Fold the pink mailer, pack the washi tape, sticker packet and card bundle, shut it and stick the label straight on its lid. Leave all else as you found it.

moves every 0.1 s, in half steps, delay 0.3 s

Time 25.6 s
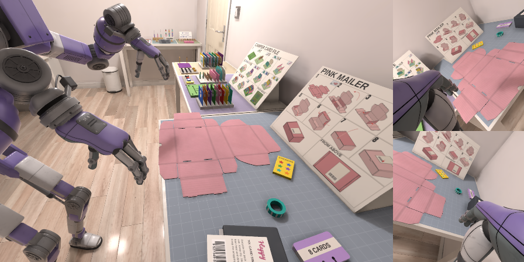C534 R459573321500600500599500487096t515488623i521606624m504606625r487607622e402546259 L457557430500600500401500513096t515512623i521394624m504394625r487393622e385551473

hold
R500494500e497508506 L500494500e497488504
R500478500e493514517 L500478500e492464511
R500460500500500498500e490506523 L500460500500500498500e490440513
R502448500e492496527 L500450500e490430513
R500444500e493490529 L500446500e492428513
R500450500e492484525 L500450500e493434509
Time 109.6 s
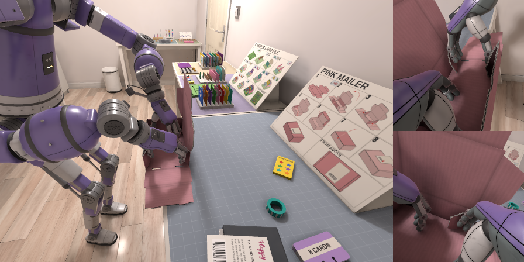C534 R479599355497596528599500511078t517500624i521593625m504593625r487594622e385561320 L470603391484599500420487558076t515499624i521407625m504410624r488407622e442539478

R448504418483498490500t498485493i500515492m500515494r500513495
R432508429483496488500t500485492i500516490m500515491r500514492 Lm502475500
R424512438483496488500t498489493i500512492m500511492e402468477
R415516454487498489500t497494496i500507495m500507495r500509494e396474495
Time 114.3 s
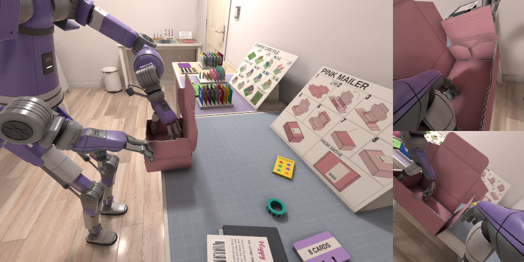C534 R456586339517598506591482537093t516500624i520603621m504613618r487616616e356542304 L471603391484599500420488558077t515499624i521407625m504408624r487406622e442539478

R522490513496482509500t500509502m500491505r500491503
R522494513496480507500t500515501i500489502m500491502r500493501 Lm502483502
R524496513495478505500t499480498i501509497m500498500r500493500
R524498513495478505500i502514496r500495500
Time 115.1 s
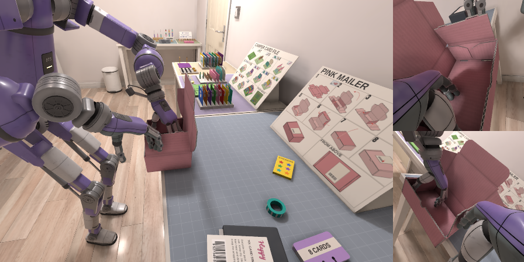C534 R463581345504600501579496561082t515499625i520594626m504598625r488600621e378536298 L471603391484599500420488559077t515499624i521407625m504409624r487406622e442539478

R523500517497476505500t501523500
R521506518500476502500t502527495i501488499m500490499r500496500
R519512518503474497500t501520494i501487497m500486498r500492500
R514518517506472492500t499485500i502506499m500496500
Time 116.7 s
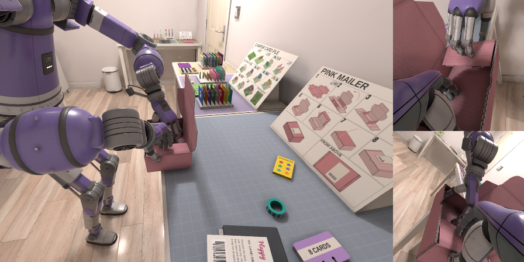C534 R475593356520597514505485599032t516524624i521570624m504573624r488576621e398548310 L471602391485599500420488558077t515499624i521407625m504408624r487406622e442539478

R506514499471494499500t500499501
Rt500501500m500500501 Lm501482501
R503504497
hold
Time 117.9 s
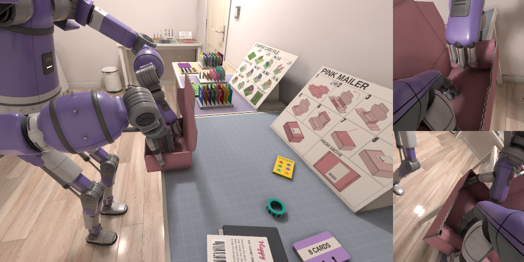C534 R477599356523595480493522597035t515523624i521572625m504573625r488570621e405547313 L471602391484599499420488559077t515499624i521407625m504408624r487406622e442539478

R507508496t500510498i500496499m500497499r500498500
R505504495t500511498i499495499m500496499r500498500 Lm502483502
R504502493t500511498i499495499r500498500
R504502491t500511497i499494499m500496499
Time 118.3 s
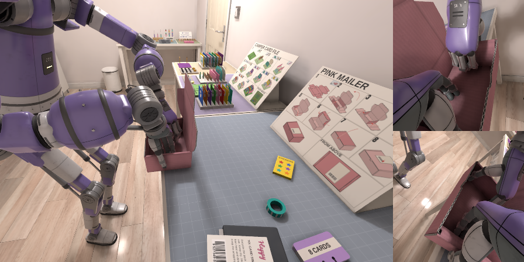C534 R478601356523593472494530595028t516526624i521568625m504570625r488567621e407548314 L471602391484599500420488559077t515499624i521407625m504408624r487406622e442539478

R506502490t501512497i500492498m500494498r500498499
R506502488500500500500t501512497i500490498m500493498r500497499
R506500488t501512497
R504500489t500513496i499489497m500492498
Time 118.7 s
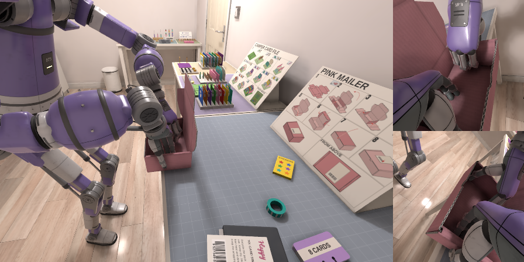C534 R478601355523593473494529595025t516529623i521569625m504570625r488567621e406547314 L471602391484599499420488559077t515499624i521407625m504408625r487406622e442539478

Rt501515496i499488497
Lm500486501
Rt501517495i500487497m501492498
Rt501518495i500487497m501492498r500498500
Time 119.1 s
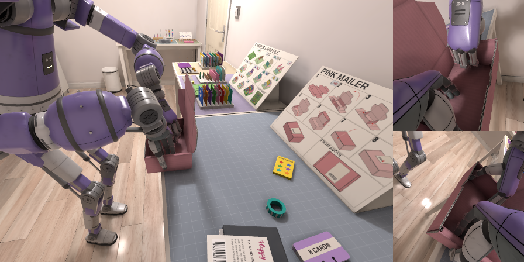C534 R478601354523593473494529595023t515530623i521568625m504569625r488565621e406547313 L471602391485599499420488559078t515499624i521407625m505405625r487406622e442539478

Rt501519494i500487497m500492498r500497500 Lm500487502
Rt501520493i499486496m500492498r500498500
R502502501t502521492i499486495m500492497r500498499 Lm500488502
Rt502522492m500492498r500498499
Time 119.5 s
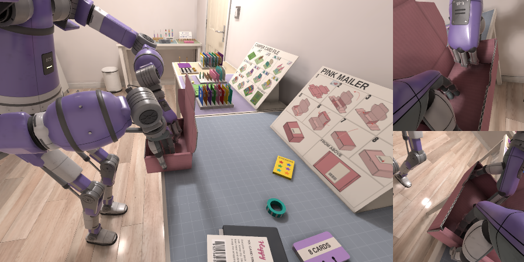C534 R478601353523593473494530595016t515533623i521564625m504565624r488563621e406547313 L471602391485599499420488559078t515499624i521407625m505405625r487406622e442539478

Rt501515495i500492498m500495499r500499500 Lm500488502
Rt500503499i500499500m500501500r500501501
Rt500497500i500504501m500504500r500502501 Lm500489502
Rt500497500i500505500m500504500r500503500
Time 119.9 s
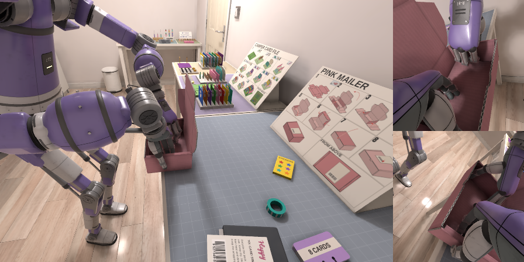C534 R478601352523593472495530595008t515536623i520558623m504560624r488561620e406547313 L471602390485599499420488559078t515499624i521407625m504405625r487406622e442539478

Rt500498500i500505501m500504501r500503500
Rt500498500i500504501m500504501r500503500
Rt500494500i500507500m500507500r500507500 Lm499490502
Rt500490500i500507500m500507500r500508500
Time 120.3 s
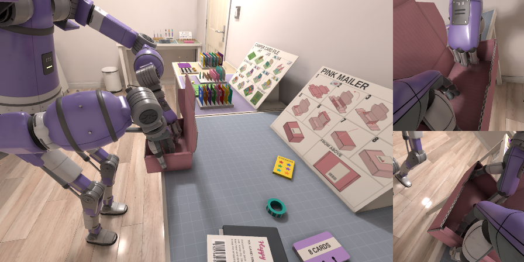C534 R478601353523593472494530595018t515531623i520563624m504564624r488564621e406547313 L471602390485599499420488559078t515499624i521407625m504405625r487406622e442539478

Rt500492501i501506501m500505501
hold
Lm500491502
Ri500501500
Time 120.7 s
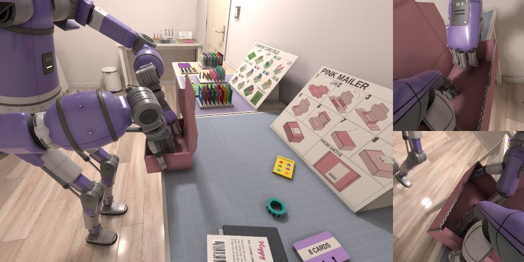C534 R478601353523593472494530595034t515522624i521571625m504572625r488572621e406547313 L471602390485599499420488559078t515499624i521407625m504405625r487406622e442539478

Rt500501500i500499500m500499500r500499500
R503504503 Lm500491503
R502504508i500499500
R502504508 Lm500492503
R502504508
R502504508
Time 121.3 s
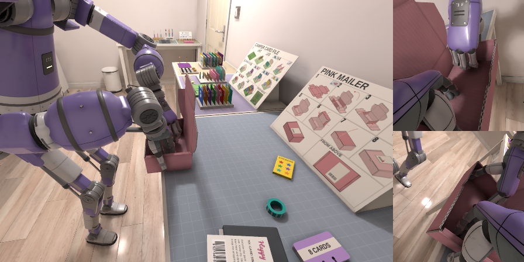C534 R478601354523593472494530595035t515522624i521572626m504572625r488572621e406547314 L471602390485599499420488559078t515499624i521407625m504406625r487406622e442539478

R502504508i500495500m500497500r500498501
R501502504t500501500i500494500m500495500r500496501
R501500498t500501500i500494500m500495500r500495500 Lm500492502
R503498495t500501500i500493500m500495500r500494500
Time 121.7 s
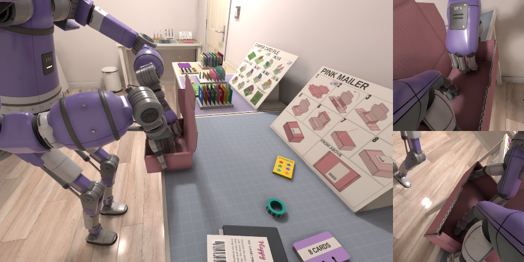C534 R478601356523593472494530595036t515520624i521570626m504571625r488572621e407548314 L471602390485599499420488559078t515499624i521407625m504406626r487406622e442539478

R503498493i500494500m500495500r500494500
R502498491i500493500m500495500r500495500
R502498491i500493500m500495500r500494500
R504498493i500493500m500495500r500494500
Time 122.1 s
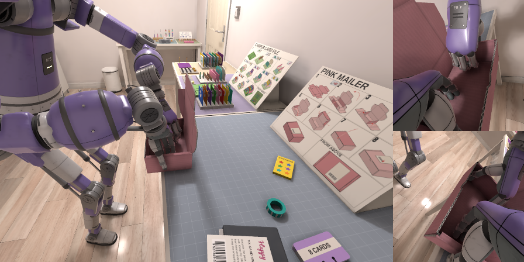C534 R478601355523593473494529595028t515520624i521562626m504564625r488565622e406547314 L471602390485599499420489559078t515499624i521407625m504406626r487406622e442539478

R504498493i500493499m500495500r500494500
Rm500495500r500494500
Ri500497499m500495500r500494500
Rm500494500 Lm500493501
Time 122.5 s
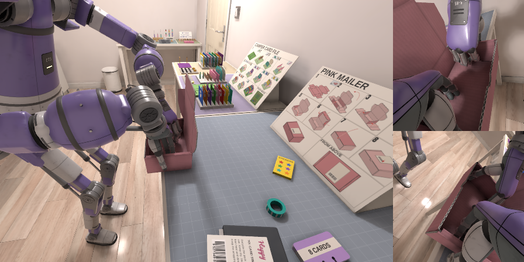C534 R478600354523593473494529595021t515520624i521555626m504558625r488557622e406547313 L471602390485599499420488559078t515499624i521407625m504406626r487406622e442539478

Rt500508499i499494498m500499499r500498499
Rt501519496i498489496m501497497r501496498
Rt503529491i498483492m501493495r501495498 Lm499494502
Rt503529489i498480490m501491495r501495498 Lm499494503
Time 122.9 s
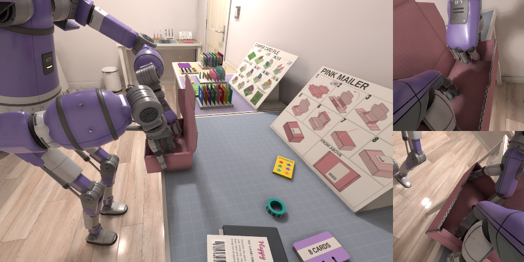C534 R478600354523593473494529595017t515522624i522553626m504554626r487553622e406547313 L471602390485599499420488559078t515499624i521407625m504406625r487406622e442539478

Rt503523492i499483492m500494497 Lm499495503
Rt501509497i500493497m500498499r500498499
Rt500499500i499501500m500501500r500501500
Rt500498500i499502500m500502500r500502500 Lm500495503
Rt500498500i499502500m500502500r500502500
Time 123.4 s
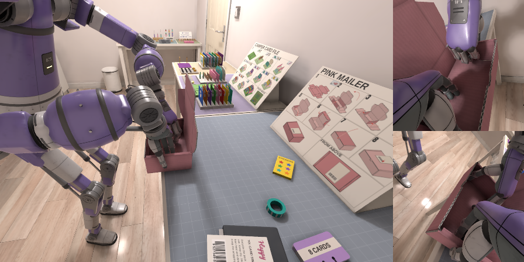C534 R478600354523593473494529595006t515531623i522551625m504552624r488552622e406547313 L471602390485599499420488559078t515499624i521407625m504406624r487406622e442539478

Rt500498500i499502500m500502500r500502500
Rt500495500i499504500m500505500r500505500
Rt500489501i500516500m500513500r500514500 Lm500495504
Rt500489501i500519499m500514501r500516499
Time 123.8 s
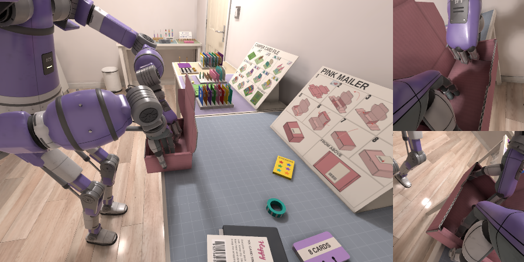C534 R478600353523593473494529595012t515529623i521555626m504555624r488555622e406547313 L471602390485599499420488559078t515499624i521407625m504406624r487406622e442539478

Rt500493501i501514499m500512501
Rt500499501i501505500r500506500
Rt500502500
Rt500504500
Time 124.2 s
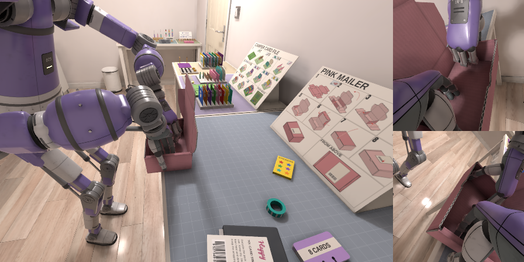C534 R478600353523593472494530595037t515518624i520571625m504569625r488570621e406547313 L471602390485599499420488559078t515499624i521407625m504407626r487406622e442539478

R502502500
Ri500498500m500499500r500499500
R502504501t500503500
R501506506t500501500 Lm500495502
R500506508
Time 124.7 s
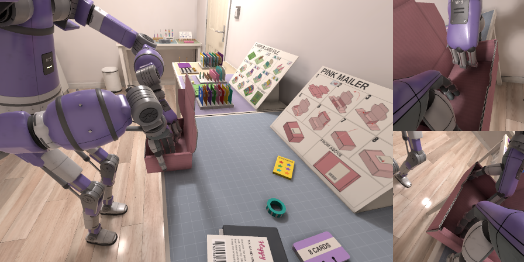C534 R478600353523593472494530595038t515521624i521573625m504573625r488573622e406547313 L471602390485599499420489559078t515499624i521407625m504407626r487406622e442539478

R500506510
R502506510
R502506508i500498500m500498500r500498500
R503504503t499500500i500495500m500495500r500495500
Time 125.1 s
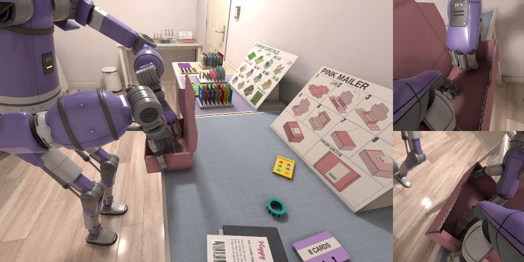C534 R478601355523593472494530595035t515522624i521572625m504572625r488573622e406547314 L471602390485599499420488559078t515499624i521407625m504407625r487406622e442539478

R502500500t500501500i500495500r500495500
R503498495t500501500i500495500m500495500r500495500
R503498493i500495500m500495500r500495500
R502496491i500495500m500495500r500495500
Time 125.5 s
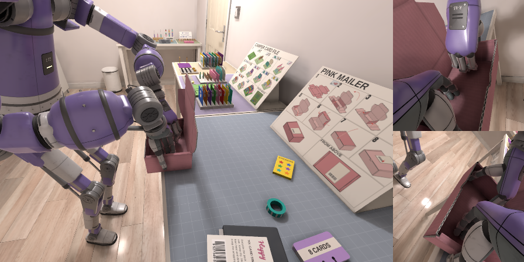C534 R478601356523593473494530595034t515519624i521567625m504568625r488568622e407548314 L471602390485599499420488559078t515499624i521407625m504407625r487406622e442539478

R502496491i500495500m500495500r500495500
R504496491i500494500m500495500r500495500
R504496493i500494500m500495500r500495500
R503498495i500494500m500495500r500494500
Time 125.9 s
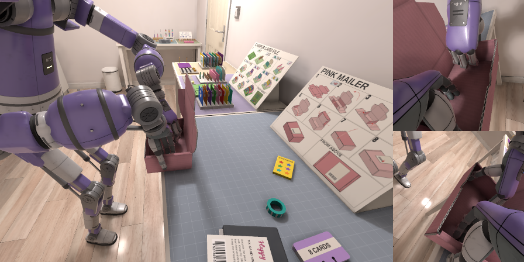C534 R478600354523593473494530595027t515520624i521561626m504562625r488562622e406547313 L471602390485599499420488559078t515499624i521407625m504406625r487406622e442539478

Ri500494500m500495500r500494500 Lm499495502
Ri500494500m500495500r500494500
Rt500505500i500497499m500499500r500494499
Rt501515498i499493497m500498498r500497499
